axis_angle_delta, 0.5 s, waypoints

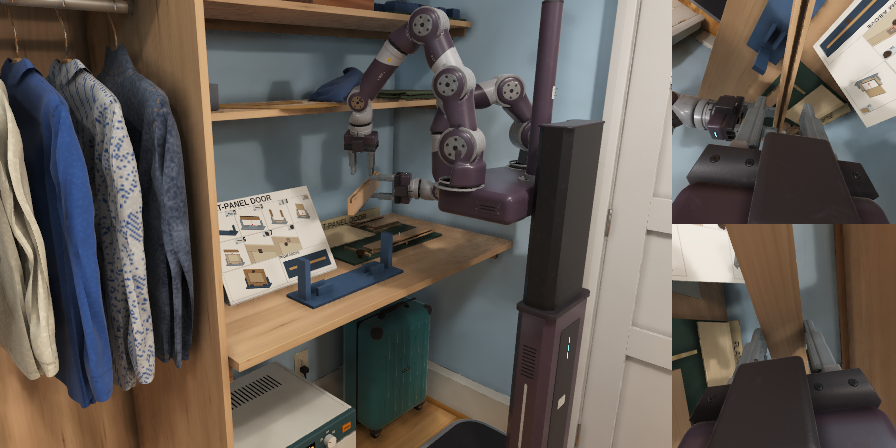R 435 119 1153, 88 48 -1, -2 6 100, 49. L 385 228 1227, 14 -21 -97, 88 47 3, 46. Base. Camera -711 1386 1514, 70 -66 -28, -69 -72 -1

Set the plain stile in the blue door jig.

right position: 0.0 0.0 0.1; rotation: 0.72 -0.69 0.00 0.4; gripper: 4.0
left position: 1.0 -1.1 -5.5; rotation: -0.94 0.29 0.17 2.7
base: 0.0 0.0 0.0
